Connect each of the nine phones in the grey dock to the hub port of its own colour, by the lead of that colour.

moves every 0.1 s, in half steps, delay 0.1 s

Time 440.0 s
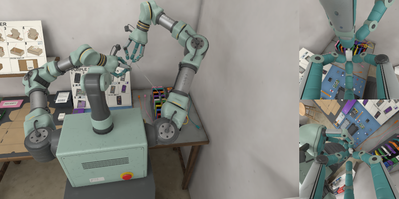C540 R479622472463591482586541531018t500483647i515509647m485508647e550591438 L473638469570557542569459440008t500516633i514492634m496498627e370634435

R498542498478502521500t500502500i498499500m501499500
R498538498480502519500t500503499i497498499m504498498
R498526498486500514500t500506498i493496497m507496497
Rt500500501i501500501m499500501
Rt500498501
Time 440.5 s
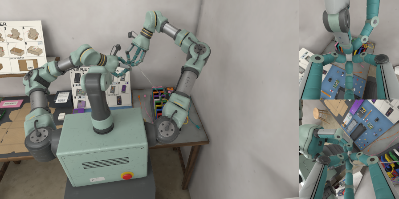C540 R478629472453583471581554524005t500489645i509505644m492505644e554601442 L474638470570558542569459440008t500516633i514492634m496498627e370634435

hold
Ri502501501
R498498496t500504500i497498500m504498500
Rt500505500i495497500m505498500
Rt500505500m505497500
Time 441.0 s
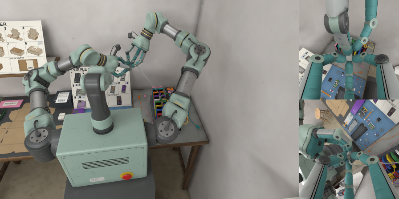C540 R478629472452582470580555523010t500488647i511506647m489506647e555602443 L474638469570557542569459440008t500516633i514492634m496498627e370634435

Rt500505500i495497500
Rt500505500i495497500m501500499 L500496496
Rt500506500i494497499
Rt500507499i499499498
Rt500508499
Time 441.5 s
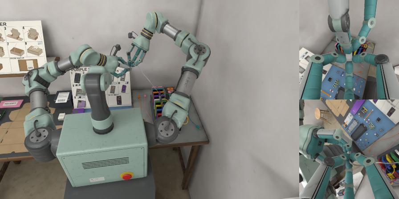C540 R478629472452583470580555523002t500493648i507506649m492505647e555602443 L474638469570558542569459440008t500516633i513491633m496498627e370634435

Rt500505497i493494496m505497498
Rt500507495i488490494m509494495
Rt500509494i484488492m512492493
Rt500511494i484489491m512492493
hold
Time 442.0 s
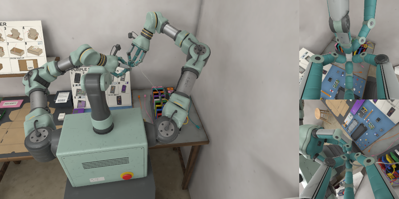C540 R478629472452583470580555523001t500494648i508505648m492505647e555602443 L474638469570557542569459440008t500516633i513491633m496498627e370634435

hold
Lt500496498i496505497
Lt500501500i499500500
Lt500502500i501499500m499499500
Lt500503500i503499500m497498500
Rt500510494i486492492m510494494 Lt500504500i505498500m496498501
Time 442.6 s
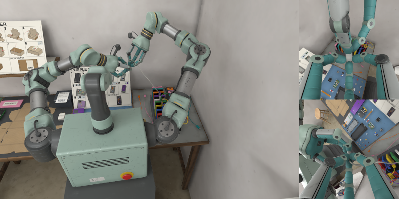C540 R478629472452583470580555523000t500494648i508505648m492504647e555602443 L474638469570557542569459440009t500517634i513491633m496498627e370634435

Rt500508495i488493493m508496495 Lm496498501
Li502499500m497498501
Rt500506497i491494495m505497497 Lm498498500
Lm495497501
Lt500499500m496498502
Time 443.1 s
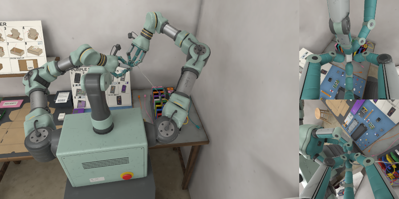C540 R478629472452582470580555523000t500494647i507505648m493504646e555602443 L474638469570557542569459440018t500521634i517489633m492495628e370634435

hold
hold
R502494498
R506486499
R515476506500504498500 L498498496500498500500m499499500
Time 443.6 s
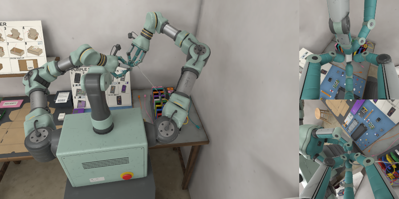C540 R478629472452582470580555523000t500493648i507505648m493503646e555602443 L474638469570557542569459440020t500520634i517489633m488493629e370634435

R528466515498510496500 L495500495498496500500i500501500
R545476523495524493500 L489508489492490501500m498498502
R560500531492544487500 L480522482484478504500t500500499m497498502
R575530535490562481500 L466536474475464507500t500499499i499501499m497498502
R583554538487578475500 L457550465465452510500m498499502
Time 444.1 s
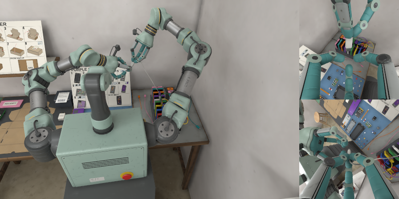C540 R484626476452583473584553514000t500493648i507505648m493503646e556600441 L472639469568559543572458445021t500520633i517490633m486492630e370633435

R588568539486586471500 L449560460457442513500m498499502
R588576541484590470500 L444564457455438514500
R586576542484592470500t500508497i490494495m507497497e542518479 L442566455453436514500
R584578542484592470500t500509496i489493494m508496496e534516482 L440566457453436514500
R584576542484592470500t500510495i488492493m509496495 L440566457453436514500
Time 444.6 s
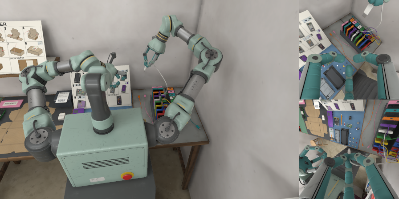C540 R501639485457590490585536462000t500493648i507505648m493503646e567604436 L463651462547576546588455486022t500519633i516490632m484490633e369628433

R584576544484592470500t500510494i486491492m510495494 L440568457451434514500
R586576544484592470500t500507496i490493494m507497496 L440568457452434516500
R586578544486592469500t500506497i491494495m505497497 L442568457452436516500
R586578544486592469500 L440568459454436516500
R586576544486592469500 L440568459453436514500
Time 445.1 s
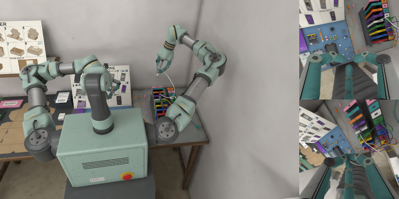C540 R518654494474596501551515415000t500493648i507504648m493503647e572607434 L451665454521592534586467537022t500519633i516490632m484490633e370626434

R584576544484592470500 L440568459453436514500e495542505
R584576546484592470500 L441566461455438514500e492548503
R580580542486588471500 L447558466461446513500
R573584539487580473500 L458544473469458510500
R558594529489562479500 L473528481479472507500
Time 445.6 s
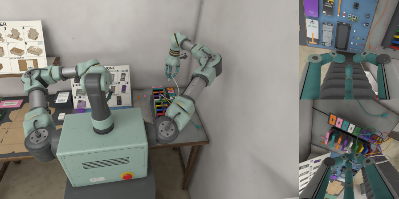C540 R535670503494600501494500400000t500493648i507504648m493503647e569611439 L439678446503600509564491576022t500519633i516490632m484490633e369633434

R538604517494542487500 L486514488488484503500
R521610507497522492500
R508612501
R502598498
R498576496
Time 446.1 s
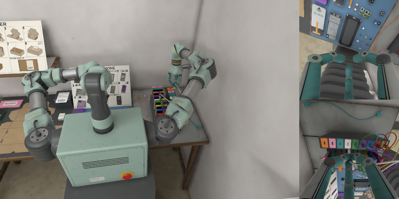C540 R544690508503600496466497406000t500493648i507504648m493503647e567620444 L436682444500600500554500584022t500519633i516490632m484490633e368636434

R498548496m506498497
R496524497
R498508496
hold
hold
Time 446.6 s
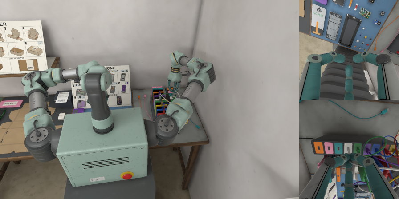C540 R544701508504600496466497406000t500494648i507505648m493503646e567626445 L436682444500600500554500584022t500519633i516490632m484490633e368636434

hold
R500506498502504504500
R500514498505508505500
R500520496505508505500
R498518496
R496516497502502502500
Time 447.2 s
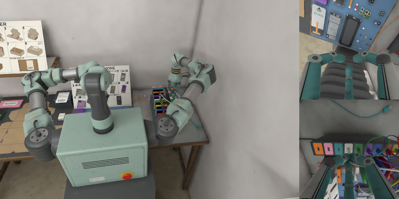C540 R544703508501600497463498407000t500494648i507505648m493503646e569628445 L436682444500600500554500584022t500519633i516490632m484490633e368636434

R496516497
R496514497
R498512496
R500510496t500508496i489493494m507497496
Rt500509495i488492493m508496495
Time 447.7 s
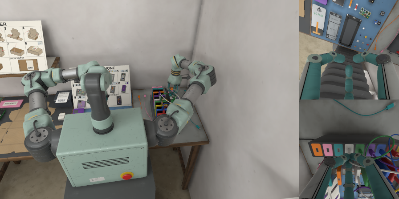C540 R543705508500600499462499407000t500494648i507505648m493503646e569629445 L436682443500600500554500584022t500519633i516490632m484490633e368636434

Rt500510495i487492492m509496495
Rt500511494i486491491m510495494
R501508496t500512494i485491491m511494494
hold
hold
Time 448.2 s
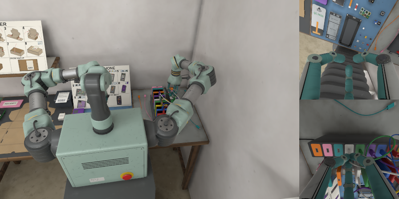C540 R543706508500600499462499407000t500494647i507505648m493503646e569630445 L436682444500600500554500584022t500519633i516490632m484490633e368636434

hold
hold
hold
hold
R501510494
R503514492
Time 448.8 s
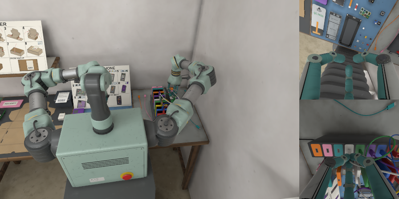C540 R543706508500600499462499407000t500495647i507506648m493504646e569630445 L436682444500600500554500584022t500519633i516490632m484490633e368636434

R503520490
R503524492
R503524494
R503518494
hold
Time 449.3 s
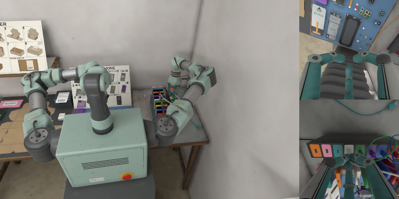C540 R543707508500600499462499407000t500495647i507506648m493504646e570631444 L436682443500600500554500584022t500519633i516490632m484490633e368636434

hold
R503514494 L486494504500492498500
R501508494m511494494 L469488512500482496500
R500504496t500505496i491493493m507496496 L437478524497464494500
R498498496t500495498i501499497m498501499 L408468536497448492500
Rt500489499i508503498m493505500 L382460543497434488500
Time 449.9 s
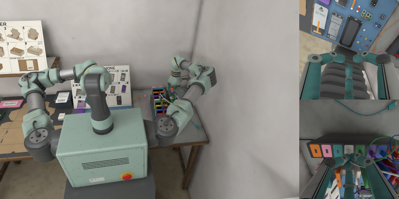C540 R544707508500600499462499407000t500494647i507505648m493504646e569631444 L432681445501600499548500588022t500519633i516490632m484490633e364636432

Rt500488500i508504499m491506502 L369456547497426488500
R498492496i508505500m490507503 L361454548496422486500
R498490496t500497501i504502501m495503502 L359452548497420488500
R500480496m499501500 L361454548497420488500
R500468496t500496500i504502500m497502500 L361454550497420488500
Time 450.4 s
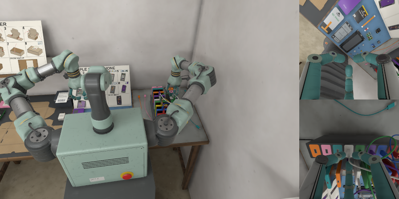C540 R543707508500600498462499407021t500482647i515509646m484509647e569630445 L409674454510600499502501600022t500519633i516490632m484490633e346635419

R500448498t500487500i511506500m490506500 L361454550496420486500
R500430498t500480500i518510500m482510500e490462499 L361454550496420486500e464492454
R498418498t500476500i521512500m479512500e488454498 L361454550497420488500e473492463
R498410496 L363454547497422488500
R498408496 L369456547497424488500
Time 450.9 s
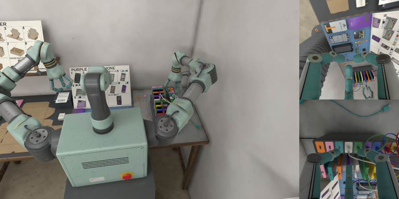C540 R543698508500600498462499407056t500463647i531518647m469518647e569625444 L382665465518598504451506587022t500519633i516490632m484490633e337633407

R498406496 L380458543497430490500
R493406493 L407468532497446492500
R487408490 L436478520498462496500
R480408486 L465488510500480498500
R474408483
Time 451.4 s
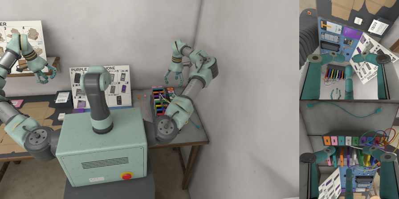C540 R542681507500600499462499407076t500454647i540523647m461523647e568616442 L361658473522597510420512558022t500519633i516490632m484490633e335630404

R469406482
R465408478t500504500i496498500m504498500 L500496498
R453410466498496500500t500512500i489494500m511494500
R439414451496494500500t500512500
R419418432494490503500t500512500i490494500m510494500
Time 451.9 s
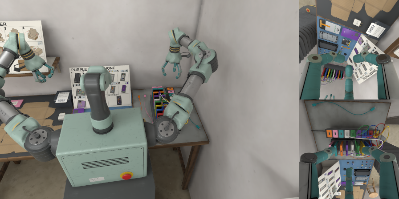C540 R536663504501600498462499407068t500458647i536521647m464521647e565606440 L359657474521597511417512555022t500519633i516490632m484490633e335629404

R401420416492486503500t500504499i495497499m505497499
R387424403490484501500t500504500i497499500m503498500
R382424398490482501500t500503499i497498499m503498499
R380426394490482501500t500507498i493496498m507496498
R380426394488482501500t500502500i498499500m502499500
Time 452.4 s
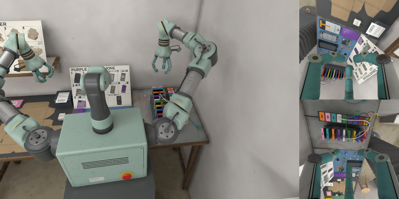C540 R518648489500600494471494405046t500469647i527516646m474515647e560596436 L359657474521597511417512555022t500519633i516490632m484490633e335629404

R380426394488482503500t500499501i501501501m499501501
R380426394488482503500m497502501e433448492
R382426394488482503500
R382426394490482503500
R382426394488482501500
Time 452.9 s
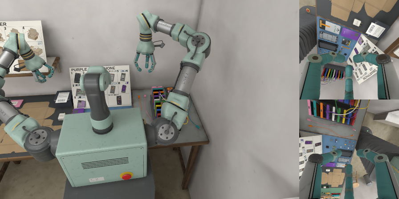C540 R494634469500599487483487402043t500470647i525515647m475515647e550586434 L359658474521597511417512555022t500519633i516490632m484490633e335630404

R380426394490480501500
R380428396488482501500
R380428396490482503500
R382428396488482503500
R386430397488482503500
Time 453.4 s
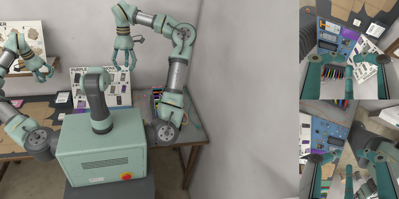C540 R471620449501598480495481402044t500470647i526515647m474515647e533576431 L359657474521597511417512555022t500519633i516490632m484490633e335630404

R404438411490484503500
R425452429492488503500
R454470453
hold
R495492489
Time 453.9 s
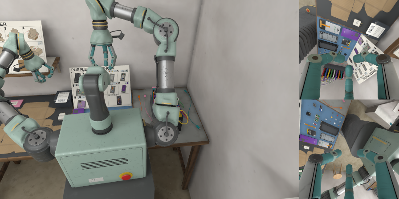C540 R452609433502597475505475403044t500470647i526515647m474515647e516571427 L358658474522597511417512555022t500519633i516490632m484490633e335630404

hold
hold
hold
hold
hold
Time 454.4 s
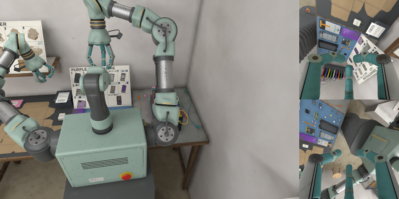C540 R451608432502597474505474403044t500470647i526515647m474515647e515571426 L359657474521597511417512555022t500519633i516490632m484490633e335630404

hold
R508500499 L506496497
L508496499
hold
hold
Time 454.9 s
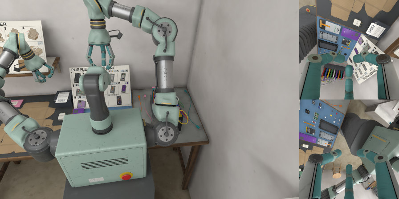C540 R451609432502597474505474403044t500470647i526515647m474515647e516571427 L359657474521597511417512555022t500519633i516490632m484490633e335630404

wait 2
B500500499
B500500494
B499499486
B499499477
B499499470
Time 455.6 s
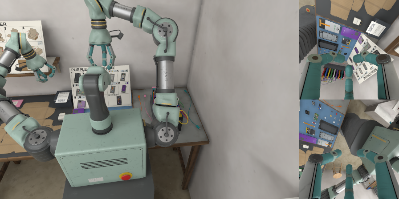C540 R453609432501597474503474403044t500470647i526515647m474515647e517571426 L361657475522597511418512557022t500519633i516490632m484490633e336629406

B498499462
R504498498 B498498455
B497498447
B497498441
B497498435
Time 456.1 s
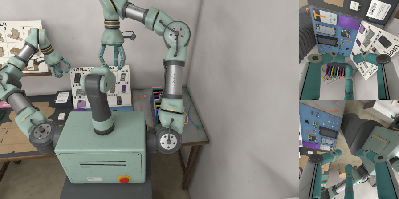C540 R465609432498597475490474404044t500470647i526515647m474515647e528571417 L381657488523597507427512568022t500519633i516490632m484490633e346629423

B497498430
B497497425
B496497421
B496497418
B496497415
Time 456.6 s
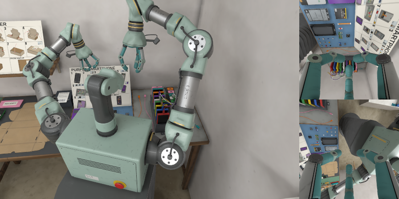C540 R487609428491597476466474410044t500470647i526515647m474515647e544571397 L419657503524597501447512584022t500519633i516490632m484490633e369629449

B496497413
B496497412
B496497411
B496497411
B496497413
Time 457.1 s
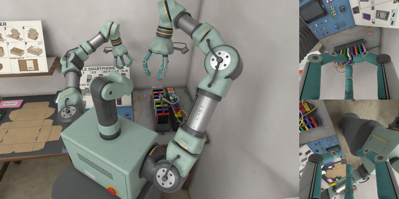C540 R511609415484597480440474424044t500470647i526515647m474515647e555571369 L469657508523597494475512596022t500519633i516490632m484490633e405629472

B496497415
B496497417
B496497420
B496497425
B497498429
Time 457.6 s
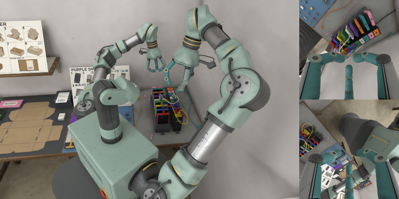C540 R530609397479597485420474446044t500470647i526515647m474515647e558571339 L518657498520597487505512599022t500519633i516490632m484490633e446629482

B497498434
B497498440
L498498498 B497498447
B498498454
B499498461
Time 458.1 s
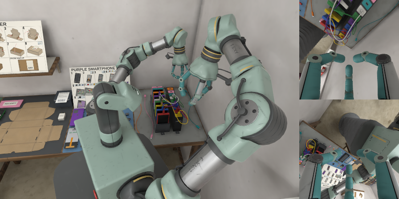C540 R539609380476597491410474465044t500470647i526515647m474515647e554571317 L550657481517597483527512596022t500519633i516490632m484490633e477629482

B499499469
B499500476
B499500484
hold
hold
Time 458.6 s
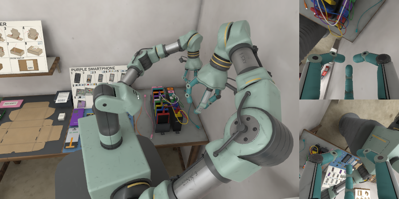C540 R543609371475597493407474475044t500470647i526515647m474515647e550571307 L564657470515597481537512592022t500519633i516490632m484490633e491630479

hold
hold
hold
L511506491
L529520486500502500500
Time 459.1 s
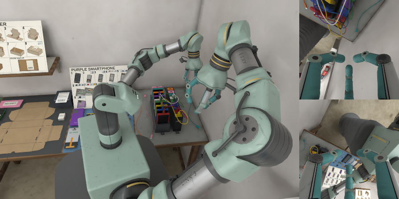C540 R543609371475597493407474475044t500470647i526515647m474515647e550571307 L564657470515597481537512592022t500519633i516490632m484490633e491630479

L560544476500504500500
L589566467500506500500
L606588460500506500500
L608602458500506500500
L584622465
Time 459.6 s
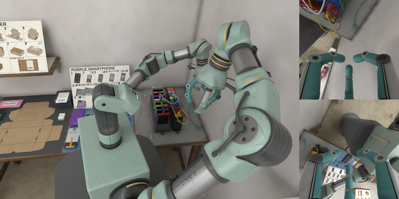C540 R543609371475597493407474475044t500470647i526515647m474515647e550571307 L578668466514597480540513591022t500519633i516490632m484490633e502634475

L555640475502504498500
L527656487
L509664493
L501668496
L498670496
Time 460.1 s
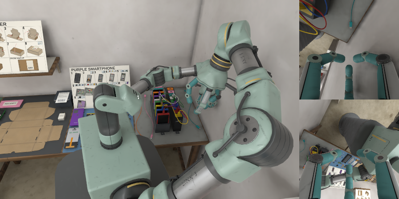C540 R542609371475597493406475475044t500470647i526515647m474515647e550571307 L588697462514597481542512590022t500519633i516490632m484490633e510649470

L498670496
L498666496e504598471
L498644496e506584469
L498614496e508568469
L496572497
